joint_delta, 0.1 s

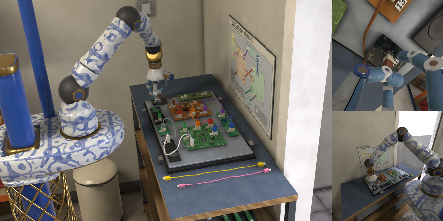R joints -18 45 32 99 -34 48 -122, 430 304 57, 1 -5 -100, -99 -14 0, 30, tips 0 17 118, 23 13 146, -23 13 147. Torso joints 590. Base. Camera 106 -1593 1053, 16 86 -49, 97 -22 -6

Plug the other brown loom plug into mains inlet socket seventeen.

R505506504504494492483499t500498508i500500500m500500500 B500500500
